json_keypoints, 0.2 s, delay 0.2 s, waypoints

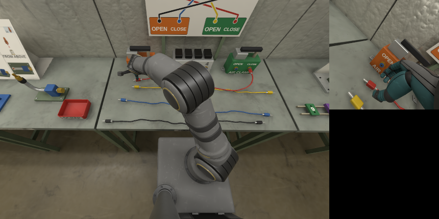R 512 311 67, 4 11 -99, 99 9 5, 32, tips 13 17 105, 18 63 106, 4 60 105. Base. Head 0 62. Camera 4 160 618, 47 0 -88, 0 -100 0
{"arm": {"points": [507.5, 297.3, 186.5, 486.4, 308.2, 66.0, 538.3, 313.0, 68.7], "thumb": [12.7, 16.8, 104.7], "index": [17.8, 63.5, 105.6], "middle": [3.7, 59.6, 105.0]}, "base": [0.0, 0.0, 0.000], "head": [0.001, 1.083]}

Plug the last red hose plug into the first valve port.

{"arm": {"points": [536.5, 282.2, 191.1, 510.9, 302.3, 73.5, 553.9, 309.8, 73.5], "thumb": [12.9, 19.3, 104.6], "index": [17.8, 58.7, 105.6], "middle": [3.7, 59.5, 105.4]}, "base": [0.3, -0.2, 0.000], "head": [0.000, 1.082]}
